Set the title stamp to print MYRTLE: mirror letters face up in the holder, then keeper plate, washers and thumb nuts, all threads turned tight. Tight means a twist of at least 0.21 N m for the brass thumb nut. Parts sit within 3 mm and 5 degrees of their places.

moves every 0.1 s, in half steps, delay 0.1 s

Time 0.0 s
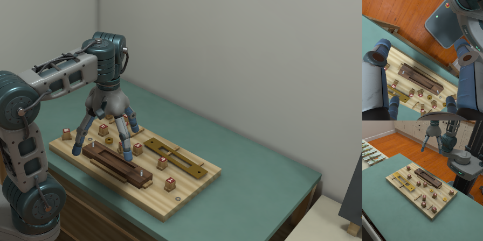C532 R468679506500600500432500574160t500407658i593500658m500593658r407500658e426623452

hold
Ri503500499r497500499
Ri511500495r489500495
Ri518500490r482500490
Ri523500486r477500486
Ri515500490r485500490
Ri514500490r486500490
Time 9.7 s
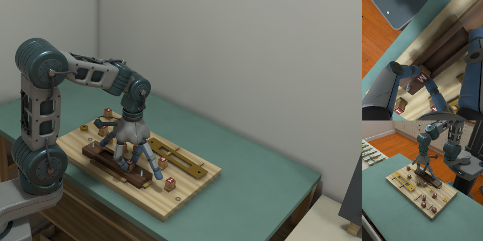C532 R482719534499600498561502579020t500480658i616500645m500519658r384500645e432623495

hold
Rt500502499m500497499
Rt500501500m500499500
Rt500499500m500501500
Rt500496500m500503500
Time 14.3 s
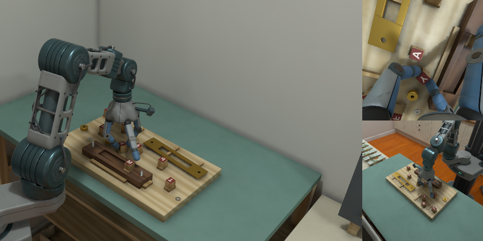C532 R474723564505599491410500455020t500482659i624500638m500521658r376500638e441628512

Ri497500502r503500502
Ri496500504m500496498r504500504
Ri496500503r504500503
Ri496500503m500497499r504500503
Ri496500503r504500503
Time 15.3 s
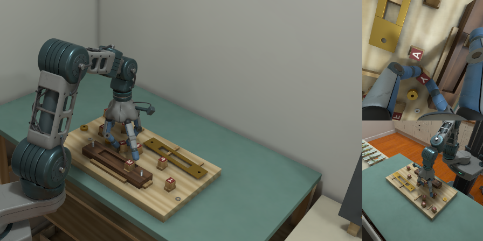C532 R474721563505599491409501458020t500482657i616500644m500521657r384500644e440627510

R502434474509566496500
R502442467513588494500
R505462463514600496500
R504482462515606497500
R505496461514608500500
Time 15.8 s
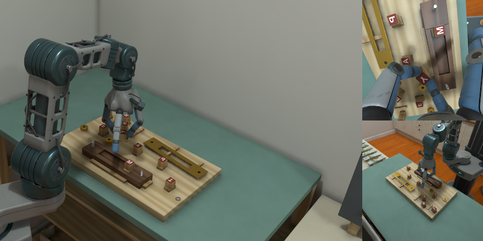C532 R475707556505600498404506528020t500482657i616500644m500521657r384500644e434623497

R504502462514606503500
R504504462515606505500
R504506462513606506500
R504506462514606507500
R504506462515606509500
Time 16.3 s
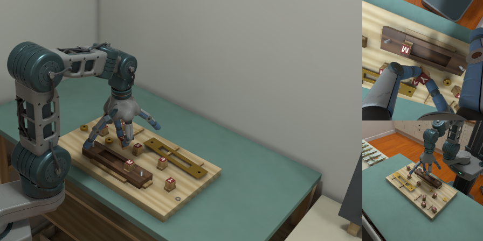C532 R475708546505600507471495595020t500482657i616500644m500521657r384500644e428623487

R504504462515604512500
R503504465513598513500
R503504472512580511500
R501504480508554509500
R501502487503530505500
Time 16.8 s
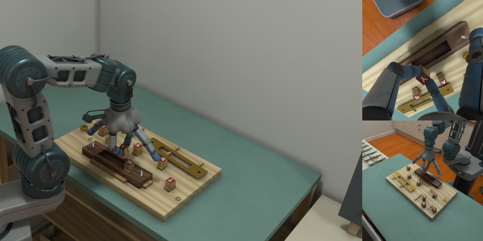C532 R476709538506599515553484584020t500482657i616500644m500521657r384500644e421623482

hold
hold
hold
R499516498504500495500
R498530497507502493500m500496498
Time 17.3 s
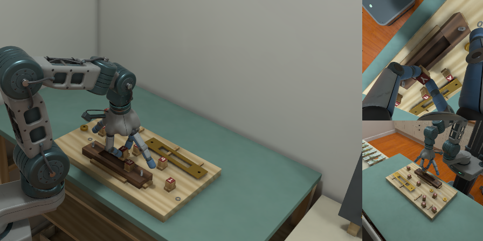C532 R476710537506599516560484579020t500482657i616500644m500521657r384500644e420623482

R498530497506500494500
R500524500
R500518500
R500510500
R498504497
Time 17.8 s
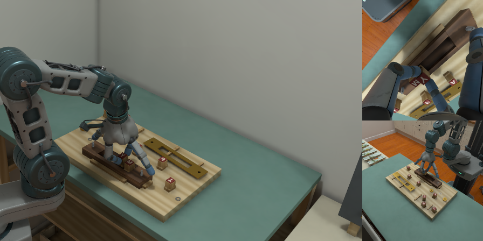C532 R476716536509598519559479578020t500482657i616500644m500521657r384500644e420624481

R498502497498502501500
R500504500493502504500
R502506503489500509500
R503506505488500510500
R505506504487500509500
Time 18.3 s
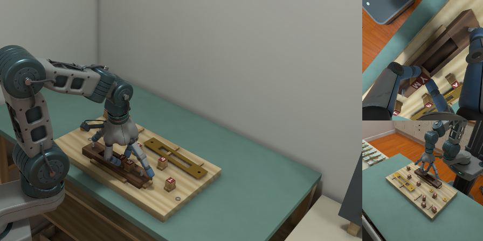C532 R476718536505599514560486578020t500482657i616500644m500521657r384500644e424623485

R505506504488500508500
R506506501492500505500
R504504499
R502502499
R500500500500500500500
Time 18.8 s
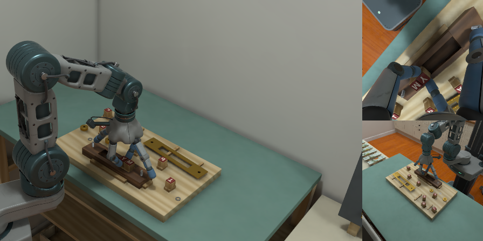C532 R477719537500600506561495579020t500482657i616500644m500521657r384500644e428623490

hold
hold
Rt500501500m500498500
Rt500501500m500501500
Rt500498500m500502500
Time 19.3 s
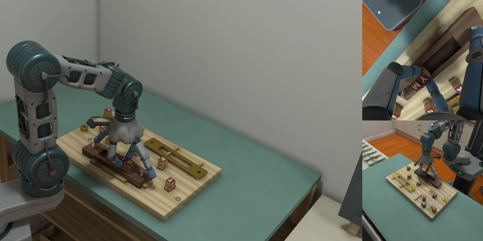C532 R477719537500600506561495579021t500482658i616500644m500521657r384500644e428623490

Rt500495500m500504500
Rm500504500
Rt500495500m500503500
Ri502500499m500501500r498500499
Ri505500496r495500496
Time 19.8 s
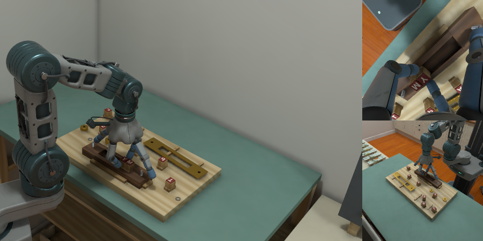C532 R477719537500600506561495579031t500475658i617500644m500526657r383500644e428623490

R500494500i506500495r494500495
R500480500
R500470507500494500500t500497500i503500497m500502500r497500497
R498464523498486501500i502500498r498500498
R497470550497470499500
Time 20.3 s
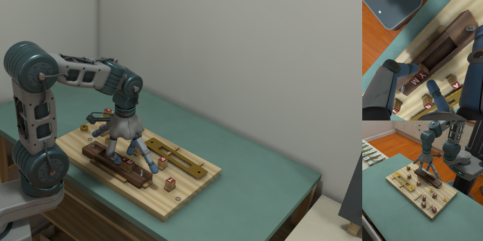C532 R477713539500600506557495582035t500473658i623500639m500527657r377500639e427623489

R494486583497452499500
R491500606496438498500
R490506619496430498500
R489506622497426499500
R490506624497426499500
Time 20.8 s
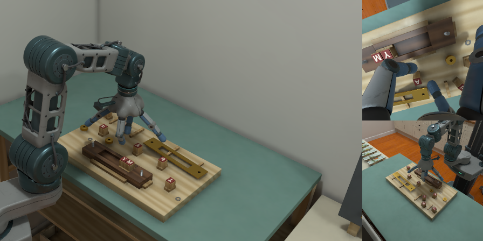C532 R475712565498600502505498600036t500472658i624500638m500528657r376500638e437625508

R490506624498426501500
R489506625498428501500
R491506621498428501500
R490506616498430501500
R492504596501444502500
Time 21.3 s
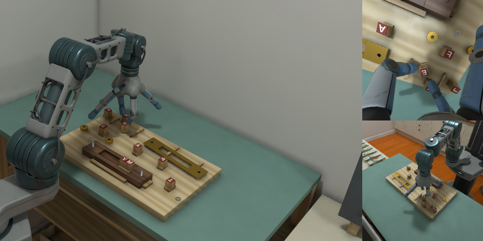C532 R473713597496600496442501581037t500472658i624500638m500528657r376500638e443639536

R495504568501462502500
R500502536502478499500
R502500513
hold
hold
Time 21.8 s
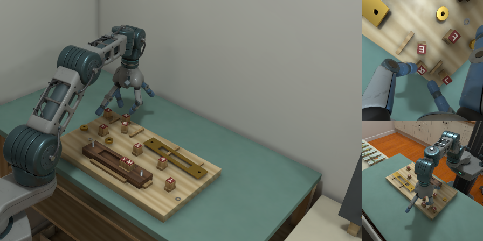C532 R472714607497600496427500568037t500472658i624500638m500528657r376500638e443646544

hold
R501514502498500504500
R503530501494498506500
R504540502494498506500
R503540501
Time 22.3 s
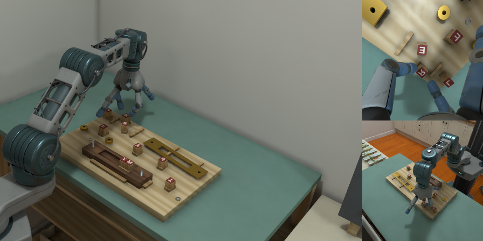C532 R472719607494600493426500568037t500472658i624500638m500528657r376500638e445650547

R500528500498500501500
R500516500498500501500t500505500m500495500
R500506500
Rt500505500m500495500
Rt500505500m500495500
